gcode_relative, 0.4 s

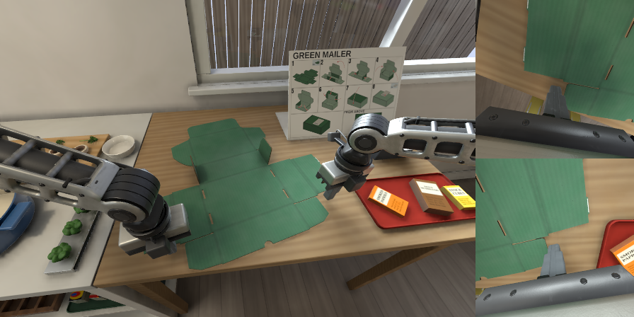R 379 -290 33, 1 1 -100, 22 -98 -1, 0. L 289 118 34, 1 -1 -100, 22 -98 1, 0. Base. Head -7 46. Camera 120 -10 473, 69 -8 -72, -12 -99 0

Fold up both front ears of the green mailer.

T1 G91 G1 X-8.3 Y-1.8 Z-19.9 A-0.4 B0.1 C0.0 S0.2
T2 G91 G1 X-9.2 Y-2.4 Z-20.6 A0.4 B0.0 C-0.1 S0.0
